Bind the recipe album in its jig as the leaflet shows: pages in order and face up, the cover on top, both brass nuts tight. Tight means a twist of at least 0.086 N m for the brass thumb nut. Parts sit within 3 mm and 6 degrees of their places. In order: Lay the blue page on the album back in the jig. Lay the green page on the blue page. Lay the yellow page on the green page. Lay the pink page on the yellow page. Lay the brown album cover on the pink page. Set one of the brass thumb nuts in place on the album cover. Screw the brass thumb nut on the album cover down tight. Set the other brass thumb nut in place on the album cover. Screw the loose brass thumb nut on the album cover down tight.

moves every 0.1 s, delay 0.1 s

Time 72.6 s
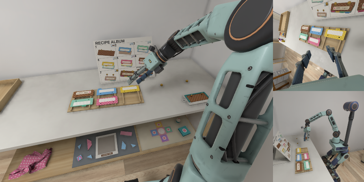C542 R498604384437578505559544567067e551514301

R465518516517472497500
R465518516517473498500
R462519517516472499500
R460521519515472499500
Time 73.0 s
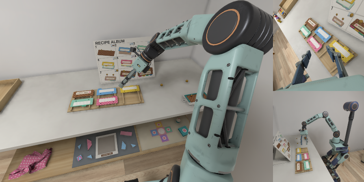C542 R483612391440580498525521594067e549522315

R457523519513476499500
R458522518510482500500
R465519516506489500500
R473515513503495500500
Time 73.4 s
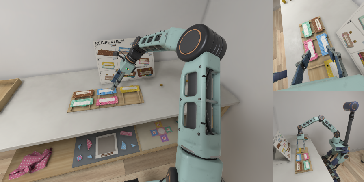C542 R465622399443582491488503599067e541536331

R482510509
R489506505
hold
R499500501
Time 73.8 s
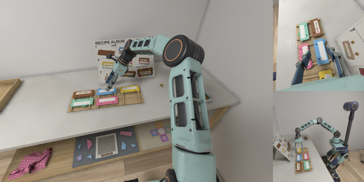C542 R456627403444582490483501599067e535543336

R501500501501500500500
hold
hold
hold
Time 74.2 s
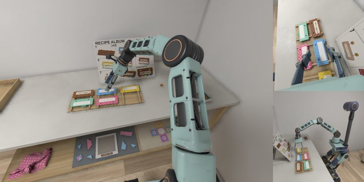C542 R456627404444582491483500599067e535543336

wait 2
R497504500
R494509500
R493515500499501500500
R494518500
